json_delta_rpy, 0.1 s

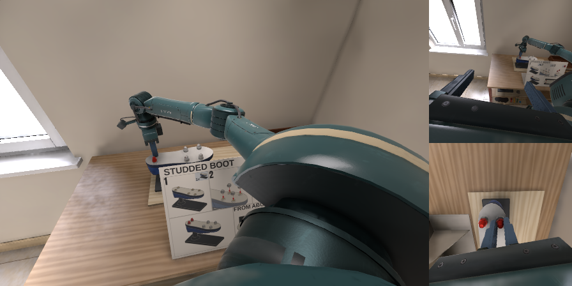R 585 -356 179, 1 1 -100, 86 -52 0, 15. L 266 311 600, 64 -62 -45, -74 -66 -13, 110. Base. Head -54 38. Camera 80 -70 632, 46 -64 -62, -81 -59 0

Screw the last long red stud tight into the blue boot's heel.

{"right": {"rotation": {"roll": 0.1, "pitch": 0.2, "yaw": -12.2}, "grip": 0.09}}
